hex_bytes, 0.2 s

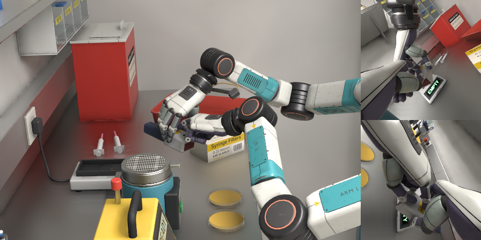R -39 617 1472, -31 94 12, -66 -12 -75, 46, tips 15 16 123, 21 76 123, 4 77 123, -13 66 119, -27 70 108. L 5 637 1433, -43 88 21, 77 48 -42, 0, tips 33 -78 94, 29 -115 113, 5 -29 74, -8 -26 68, -19 -28 64. Camera 1655, -2 36 93, 100 4 0

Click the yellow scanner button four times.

800800800800800800AB98008008008008008008008008007FE7E18018008008007F47DF72F800800800FFF800800800800800800800800800800800800800800800
